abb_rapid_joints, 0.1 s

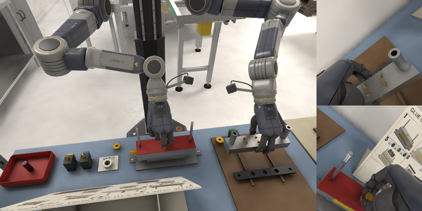R joints 15 80 -99 91 42 -75 86, 530 3 954, 2 1 -100, 100 -1 2, 7, tips 15 36 124, 23 56 125, 4 60 125, -10 43 56, -22 42 51. L joints 59 84 -105 89 56 -45 46, 576 295 942, 2 0 -100, -100 0 -2, 39, tips 14 -19 124, 24 -73 125, 6 -74 125, -11 -43 56, -22 -42 51. Torso joints 630. Base. Camera 920 -44 1483, -72 5 -69, 11 99 -4
T_ROB_R: MoveAbsJ [15.4,80.4,-99.1,90.7,41.7,-74.9,85.7], vmax, fine, tool0;
T_ROB_R: g_MoveTo 7.0;
T_ROB_R: Set_thumb [15.4,35.8,124.1];
T_ROB_R: Set_index [23.5,56.1,125.1];
T_ROB_R: Set_middle [4.2,59.6,124.6];
T_ROB_R: Set_ring [-10.3,43.0,56.1];
T_ROB_R: Set_little [-22.0,41.8,50.8];
T_ROB_L: MoveAbsJ [59.2,83.5,-104.5,89.0,56.3,-44.9,45.6], vmax, fine, tool0;
T_ROB_L: g_MoveTo 39.2;
T_ROB_L: Set_thumb [14.1,-19.2,124.5];
T_ROB_L: Set_index [23.7,-73.3,125.4];
T_ROB_L: Set_middle [5.6,-73.5,125.4];
T_ROB_L: Set_ring [-10.5,-43.4,55.5];
T_ROB_L: Set_little [-22.0,-41.9,50.9];
Set_torso [630.4];
Set_base [0.0,0.0,0.0];

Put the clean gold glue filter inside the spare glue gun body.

T_ROB_R: MoveAbsJ [15.5,79.2,-99.9,90.4,40.3,-74.2,86.3], vmax, fine, tool0;
T_ROB_R: g_MoveTo 0.0;
T_ROB_R: Set_thumb [16.5,47.8,119.6];
T_ROB_R: Set_index [22.0,50.1,122.6];
T_ROB_R: Set_middle [5.2,52.1,121.6];
T_ROB_R: Set_ring [-10.6,42.5,55.8];
T_ROB_R: Set_little [-21.6,41.8,50.7];
T_ROB_L: MoveAbsJ [59.3,83.8,-104.4,89.2,56.4,-45.1,45.7], vmax, fine, tool0;
T_ROB_L: g_MoveTo 23.9;
T_ROB_L: Set_thumb [19.6,-68.1,102.6];
T_ROB_L: Set_index [21.0,-47.1,117.1];
T_ROB_L: Set_middle [5.2,-49.6,115.3];
T_ROB_L: Set_ring [-10.8,-43.7,55.2];
T_ROB_L: Set_little [-21.6,-41.8,50.9];
